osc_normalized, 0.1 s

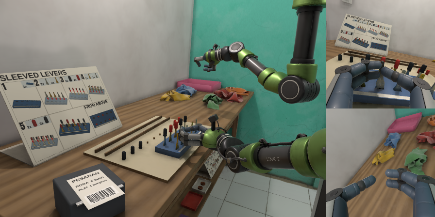R 510 -475 262, 65 -57 -50, -75 -58 -32, 19, tips 0 -18 130, 12 18 130, -12 17 131. L 387 55 83, 100 -5 -1, -5 -99 12, 0, tips 0 9 129, 12 -7 131, -12 -8 131. Base. Camera 109 739 364, 44 -86 -27, -88 -47 4

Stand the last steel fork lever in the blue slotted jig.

[0.000, 0.000, 0.000, 0.000, 0.000, 0.000, 0.71, 0.000, 0.000, 0.000, 0.000, 0.000, 0.000, 0.000, 0.000, 0.000, -0.002, -0.017, -0.018, 0.052, 0.004, 0.001, 1.00, 0.000, 0.000, 0.000, 0.000, 0.000, 0.000, 0.000, 0.000, 0.000, 0.000, 0.000, 0.000]
